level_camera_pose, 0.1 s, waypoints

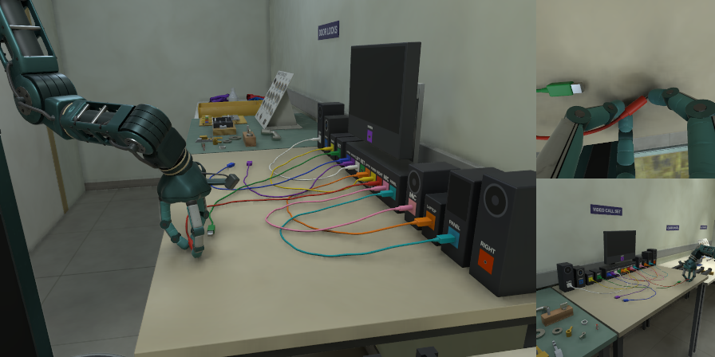R -163 343 688, 1 100 -2, -52 -1 -85, 23, tips 0 -11 152, 35 20 152, -7 4 152. Base. Camera 1210, -1 30 95, 100 3 0
R459586422501600498448499415023t500500500i500500500m500500500 B500500500

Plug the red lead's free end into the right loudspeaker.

R459586422511597479447488416022t500501500m501500500 B499500501
